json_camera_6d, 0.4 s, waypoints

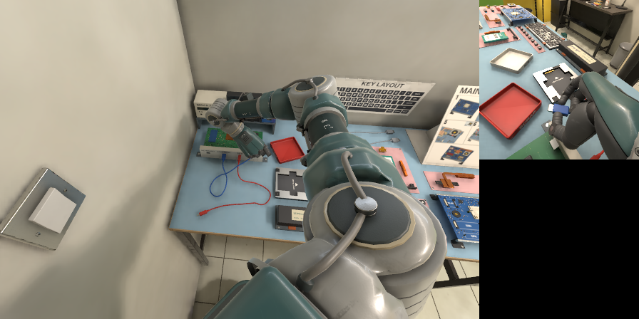R 91 -37 797, 46 28 84, 54 66 -51, 5, tips 18 33 106, 18 60 107, 6 45 63, -10 43 56, -22 42 51. Base. Head -42 55. Camera 719, 0 -57 -82
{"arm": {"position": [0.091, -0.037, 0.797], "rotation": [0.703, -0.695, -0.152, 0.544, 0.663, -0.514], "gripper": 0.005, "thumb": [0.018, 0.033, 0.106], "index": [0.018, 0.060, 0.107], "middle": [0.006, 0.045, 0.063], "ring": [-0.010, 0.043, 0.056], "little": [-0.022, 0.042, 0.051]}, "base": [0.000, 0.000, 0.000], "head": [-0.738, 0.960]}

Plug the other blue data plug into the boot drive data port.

{"arm": {"position": [0.105, -0.083, 0.823], "rotation": [0.427, -0.904, -0.024, 0.850, 0.410, -0.330], "gripper": 0.000, "thumb": [0.018, 0.038, 0.103], "index": [0.019, 0.054, 0.105], "middle": [0.006, 0.045, 0.063], "ring": [-0.011, 0.043, 0.056], "little": [-0.022, 0.042, 0.051]}, "base": [0.000, 0.000, 0.000], "head": [-0.738, 0.960]}
